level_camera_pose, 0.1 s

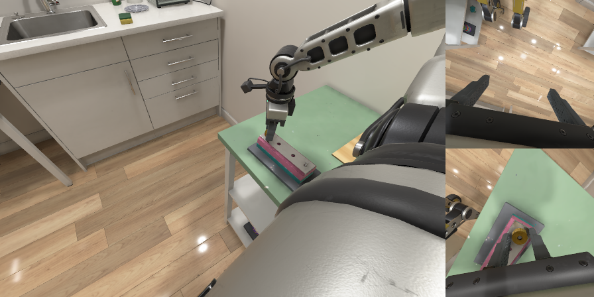R 141 413 430, 0 100 0, 17 0 99, 36. L -355 127 23, 0 100 0, -74 0 -67, 110. Base. Head -42 49. Camera 489, 0 75 66, 100 0 0
R535603357500600500517500599036 L411532256500600500426500433110 B500500500 E500500

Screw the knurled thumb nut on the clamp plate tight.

R535603357500600500464500593036
